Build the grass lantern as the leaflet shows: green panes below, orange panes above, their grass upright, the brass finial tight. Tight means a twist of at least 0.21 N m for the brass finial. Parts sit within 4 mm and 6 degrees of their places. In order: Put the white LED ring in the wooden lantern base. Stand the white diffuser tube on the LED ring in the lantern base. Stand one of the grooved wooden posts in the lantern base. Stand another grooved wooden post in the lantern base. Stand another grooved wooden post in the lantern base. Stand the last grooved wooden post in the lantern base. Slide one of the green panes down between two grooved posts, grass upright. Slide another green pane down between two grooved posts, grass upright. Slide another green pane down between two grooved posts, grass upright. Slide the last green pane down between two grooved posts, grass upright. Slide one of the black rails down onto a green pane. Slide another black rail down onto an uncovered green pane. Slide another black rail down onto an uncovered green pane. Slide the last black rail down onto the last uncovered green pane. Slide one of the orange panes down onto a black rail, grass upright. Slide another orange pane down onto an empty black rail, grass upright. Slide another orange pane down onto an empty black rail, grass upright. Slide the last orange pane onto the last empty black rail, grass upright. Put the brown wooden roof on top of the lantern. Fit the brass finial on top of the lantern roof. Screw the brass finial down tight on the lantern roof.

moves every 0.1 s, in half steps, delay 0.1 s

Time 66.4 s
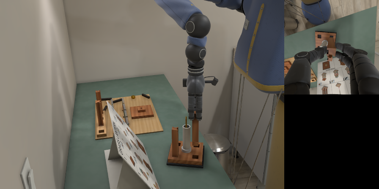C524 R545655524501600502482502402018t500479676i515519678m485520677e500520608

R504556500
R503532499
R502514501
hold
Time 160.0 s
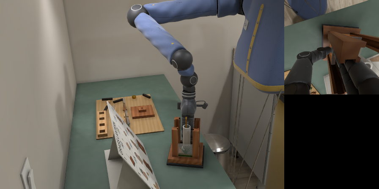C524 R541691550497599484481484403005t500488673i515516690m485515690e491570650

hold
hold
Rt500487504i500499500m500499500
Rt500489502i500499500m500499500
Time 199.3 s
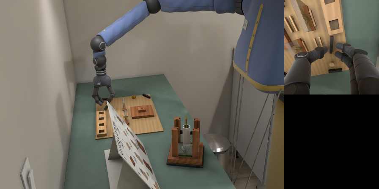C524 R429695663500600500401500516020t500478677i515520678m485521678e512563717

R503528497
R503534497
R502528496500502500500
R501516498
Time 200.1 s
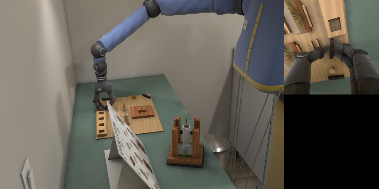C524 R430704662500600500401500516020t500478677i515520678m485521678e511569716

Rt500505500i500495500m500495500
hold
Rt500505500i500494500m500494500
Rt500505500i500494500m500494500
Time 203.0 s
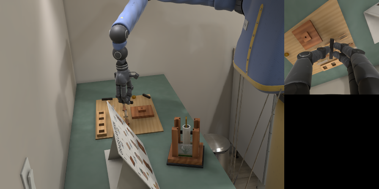C524 R471670610505600504470506405006t500485676i515514678m485514678e503540698

R562480425497438492500
R560476424496438494500
R560480424496440494500
R561480427498440495500e483484435
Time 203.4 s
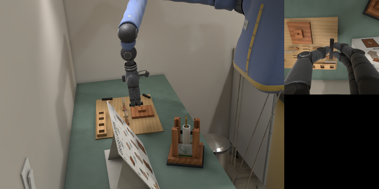C524 R486665591508600505523503403006t500485676i515514678m485514678e499536685

R561480427499440493500e484476432
R560480424497440492500e486480433
R559478426494440493500e490484434
R561478427494440493500e491484431
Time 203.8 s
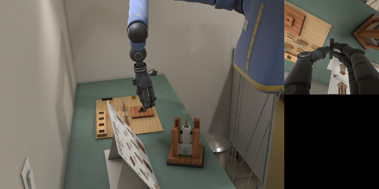C524 R497662577509599506560499420006t500485676i515514678m485514678e495530669

R561480427495440491500e492486429
R560480424494440493500e495486423
R562482420494442493500e496486420
R569484415494448493500e498490416
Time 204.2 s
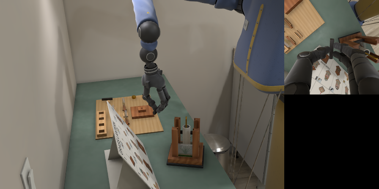C524 R510658560512599508590493456006t500485676i515514678m485514678e494526651

R573486410496456494500
R567496418497472497500
R553508434498488499500
R531518464
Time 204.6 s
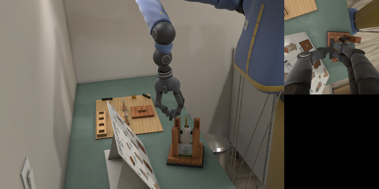C524 R524658543512599509597490478006t500485676i515514678m485514678e494527632

R513520486
R503512497
hold
hold
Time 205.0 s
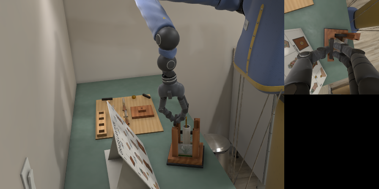C524 R526661541513599508597489478006t500485676i515514678m485514678e494529629

hold
hold
R503498499
hold
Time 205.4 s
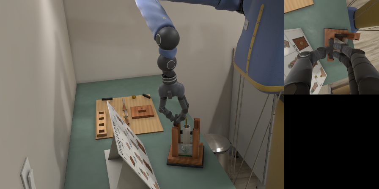C524 R526661541513599508597489478006t500485676i515514678m485514678e494529629

R503500499
R503500499
hold
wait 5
R504502500500502500500
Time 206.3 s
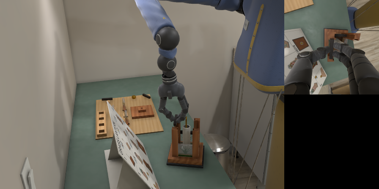C524 R526661541513599508597489478006t500485676i515514678m485514678e494530630

R505504498
R503506497
R502504496
R502502495
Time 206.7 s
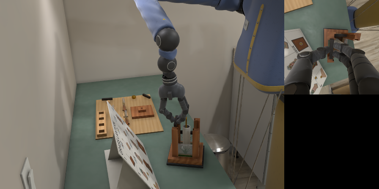C524 R526662541513599508597489477006t500485676i515514678m485514678e494531629

R502500495498500499500
R503502499493500501500
R504504502490500502500e495504535
R505504504488500501500
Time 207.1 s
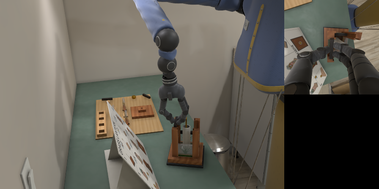C524 R526663541512599504597489478006t500485676i515514678m485514678e493532633

R504500502490500502500
R502498501
hold
hold
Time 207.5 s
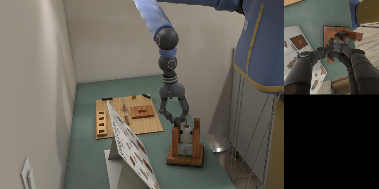C524 R526664541511599499597489478006t500485676i515514678m485514678e493533637

hold
hold
R503506499499500502500
R503516499498500504500
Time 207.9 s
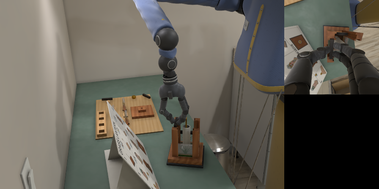C524 R526664541511599499597489478006t500485676i515514678m485514678e493533637

R503522497
R503524497499500502500
R503518499
R503508499
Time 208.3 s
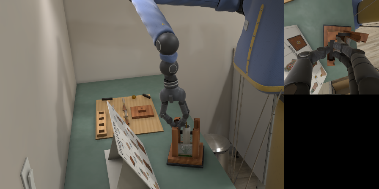C524 R526670541510600498597490478006t500485676i515514678m485514678e492537636

R503502499
hold
hold
Rt500510496i500491496m500491496
Rt500503499i500497499m500497499
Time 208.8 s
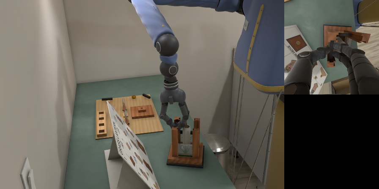C524 R526670541510600498597490478007t500485676i515514678m485514678e492537636

Rt500499500i500501500m500501500
Rt500498500i500502500m500502500
Rt500497500i500503500m500504500
Rt500496500i500504500m500505500
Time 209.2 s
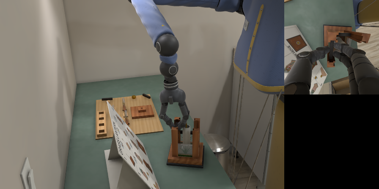C524 R526670541510600498597490478011t500482676i515516678m485515678e492537636

hold
Rt500499500m500504500
Rm500504500
hold
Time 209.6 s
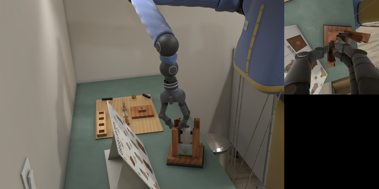C524 R526670541510600498597490478017t500480676i515519678m485520678e492537636

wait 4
R503496499
R503480499
R503462499
R503442499m500500501e506462511
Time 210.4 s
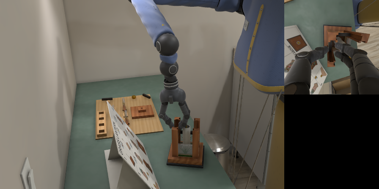C524 R526667541509600498597490478018t500480676i515519678m485521678e492534637

R502434501e507452518
R499450517e506464531
R493474541t500499500i500501500m500499500e502482554
R485496574500498500500e503496578
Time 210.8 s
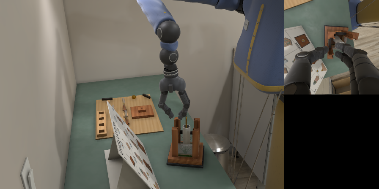C524 R526656544509600498597491478018t500480676i515519678m485521679e494526644

R479512600500492500500e504500605
R478520613499486502500t500499500e509504613
R477522615499482502500e514510611
R480524614501478503500e517510608
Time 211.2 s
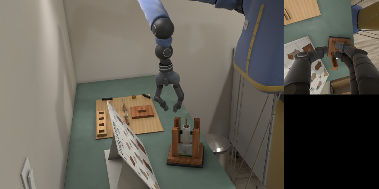C524 R520660571508600498599491488019t500478676i515520678m485521679e496527668

R480526614501476503500e523508611
R477526615501478503500e529510616
R477526615500478504500e536510612
R477526615500476504500e541510610
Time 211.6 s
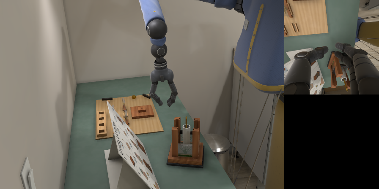C524 R515665594507600498600493504020t500478676i515520678m485521679e503528693

R477524615501476503500e545512605
R477524615501476503500e550514603
R477524615500476504500e557516604
R477526615502478505500e559516603
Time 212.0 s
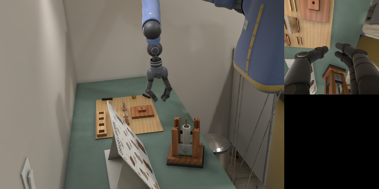C524 R509672624505600498597496525020t500478676i515520678m485521679e514531717

R477526615503478503500e562516593
R477526615503476503500e565516590
R477526615501476503500e570518588
R477524615501476503500e571516582
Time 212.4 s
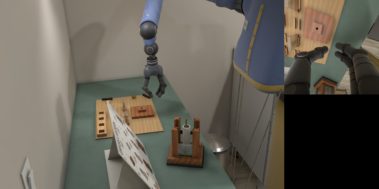C524 R504678647503600499592497540020t500478676i515520678m485521679e529534737

R477526615502478505500e571518576
R476524612502478505500e567516565
R478526608503478503500e568534563
R476526608503480503500e581568573
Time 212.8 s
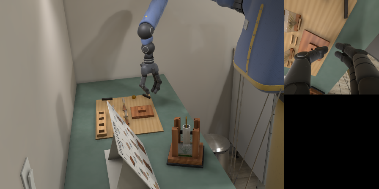C524 R499684673501600499583499556020t500478676i515520678m485521679e545539753

R478528608503484503500e585584570
R482528599501490503500e576580556
R485526583502496501500e555554538
R489524554
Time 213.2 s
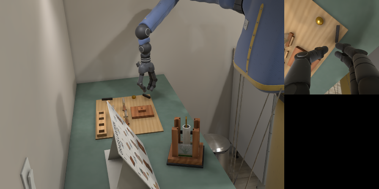C524 R494691696501600499577500564020t500478676i515520678m485521679e561554765

R494518524
R498510505
hold
hold
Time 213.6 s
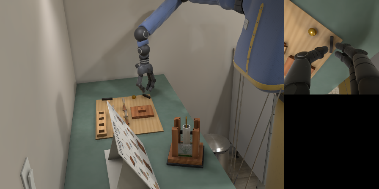C524 R493695702501600500577500564020t500478676i515520678m485521679e562556766

hold
hold
hold
R502496495
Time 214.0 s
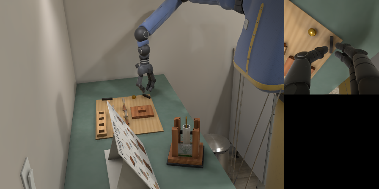C524 R493695702500600500577500564020t500478676i515520678m485521679e562556766

hold
R502496496
R501496498
hold
hold
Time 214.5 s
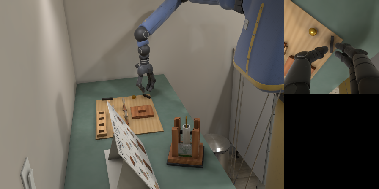C524 R493695702500600500577500564020t500478676i515520678m485521679e562556765

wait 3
R503506499
R502516501
R499528502e497526497
R499534502
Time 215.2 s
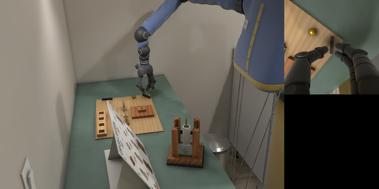C524 R492698702501600500577500564020t500478676i515520678m485521679e561558765

R502528501e502526501
R503514499501502503500
R505506498
hold
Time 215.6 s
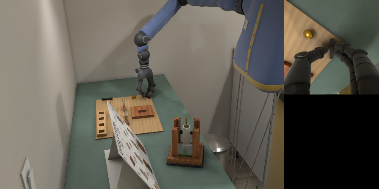C524 R492704702500600500577500564020t500478676i515520678m485521679e561562765

hold
Rt500504500i500495499m500494499
Rt500505500i500494499
Ri500494500m500494500
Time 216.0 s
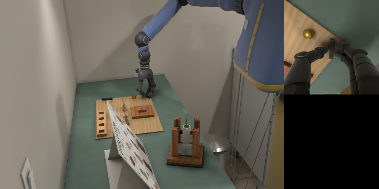C524 R492704702500600500577500564016t500480676i515518678m485518678e561562765

Rt500505500i500495500m500495500
Rt500500501i500496500m500495500
Rt500503499i500498499m500498499
Rt500508496i500495497m500494497
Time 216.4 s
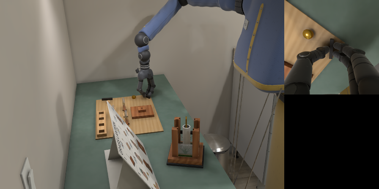C524 R492704702500600500577500564009t500482677i515514678m485514679e561562765

Rt500514494i500491496m500491496
Rt500515494i500490496m500490496
Rt500514494m500490496
Ri500489496m500489496
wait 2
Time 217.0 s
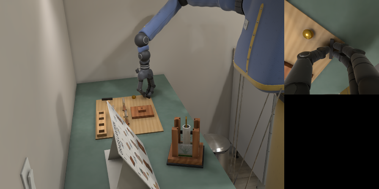C524 R492704702500600500577500564007t500484676i515514677m485513678e561562765

R503484488
R508468473
R515458441500498500500
R525452410500496500500
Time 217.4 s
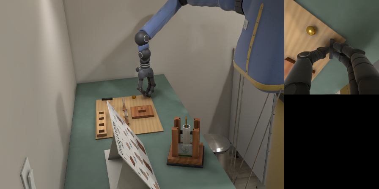C524 R494697693499600500577500564007t500484676i515514677m485513678e559560764

R528452392500494500500e451486467
R530454384503490499500e435482458
R529458381503488499500e431490449
R529460380502486501500e426490445
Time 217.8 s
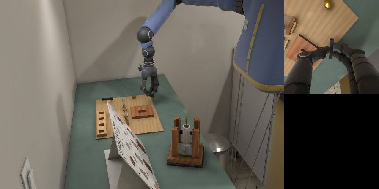C524 R500689671499600502572500569006t500484676i515513677m485513678e546557755

R533460381502486501500e422488435
R533458381503484499500e421486427
R532458383503484499500
R530460382502486501500e419480407
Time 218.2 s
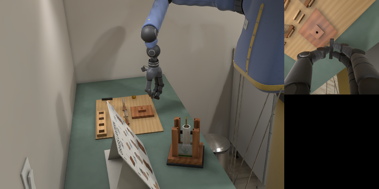C524 R506680645498600504564498577006t500484676i515513677m485513678e528554738

R531462380503486499500
R530458382503484499500
R530458382503484499500
R532460383504486500500e433474380
